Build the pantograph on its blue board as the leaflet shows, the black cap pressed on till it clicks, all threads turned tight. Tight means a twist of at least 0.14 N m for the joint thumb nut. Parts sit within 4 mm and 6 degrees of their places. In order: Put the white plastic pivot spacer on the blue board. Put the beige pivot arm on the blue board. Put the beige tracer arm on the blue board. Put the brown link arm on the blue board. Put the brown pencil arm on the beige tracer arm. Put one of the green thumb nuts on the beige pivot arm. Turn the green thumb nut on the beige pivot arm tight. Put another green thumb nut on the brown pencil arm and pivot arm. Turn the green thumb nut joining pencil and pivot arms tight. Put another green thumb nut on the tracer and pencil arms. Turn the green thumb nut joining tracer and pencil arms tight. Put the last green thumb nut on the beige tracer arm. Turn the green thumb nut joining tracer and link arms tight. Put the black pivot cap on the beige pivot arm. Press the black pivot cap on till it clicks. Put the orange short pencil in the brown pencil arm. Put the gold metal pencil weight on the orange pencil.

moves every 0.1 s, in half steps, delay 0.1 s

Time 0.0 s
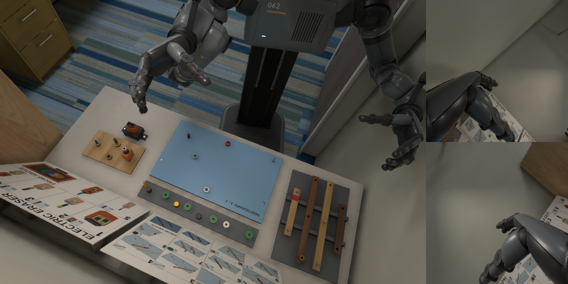C562 R486592328537497407407495463096t517487622i529606624m506607625r482607621e479677418 L601628325403494478478517596096t517513622i529394624m506393625r482393621e667682433

hold
B500500498
B500500492
B500500483
B500500473
R496500503 L496500501 B500500465
B500500457
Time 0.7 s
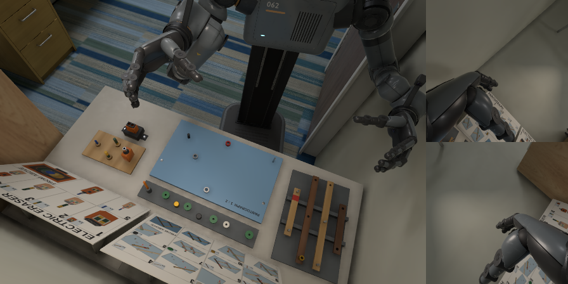C562 R481591331533497406406495467096t517487622i529606624m506607625r482607621e477677422 L595628324402494483482517597096t517513622i529394624m506393625r482393621e666682429

B500500451
R498500500 L498498500 B500500445
B500500439
R498500502 B500500433
B500500428
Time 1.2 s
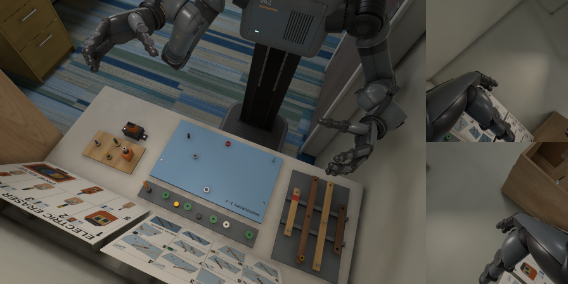C562 R457592351514497401401495486096t517487622i529606624m506607625r482607621e471677441 L568628322400494502501517599096t517513622i529394624m506393625r482393621e657682411

B500500424
B500500420
L500500500 B500500418
B500500416
B500500416
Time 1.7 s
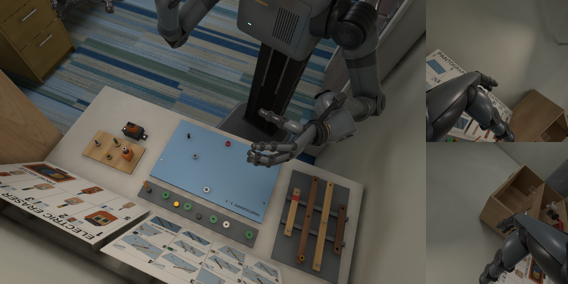C562 R430592389486497401401495514096t517487622i529606624m506607625r482607621e469677471 L528628329405494530529517594096t517513622i529394624m506393625r482393621e639682389

L500500502 B500500416
R500500502 B500500418
B500500420
B500500423
B500500426
